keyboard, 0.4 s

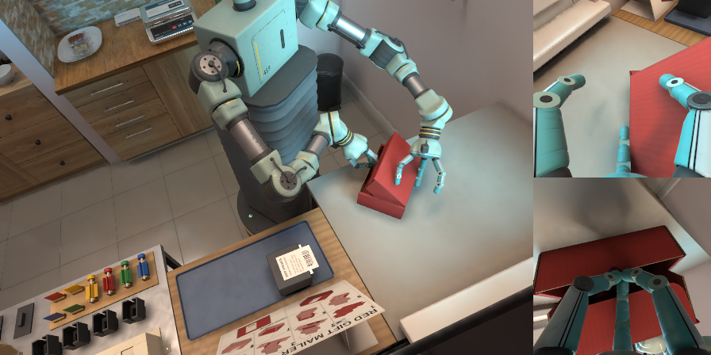R 233 932 662, 60 79 -13, 75 -50 44, 0, tips 0 -9 146, 9 2 146, -4 3 146. L 353 907 542, -27 63 -73, -96 -27 12, 114, tips 0 66 146, 56 -33 147, -57 -27 146. Base. Camera 1802, -13 82 56, 99 16 0

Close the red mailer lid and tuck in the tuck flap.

R> d3 r28 s5 k1 l2 middle -1 1 0 L> x1 middle -1 -1 0
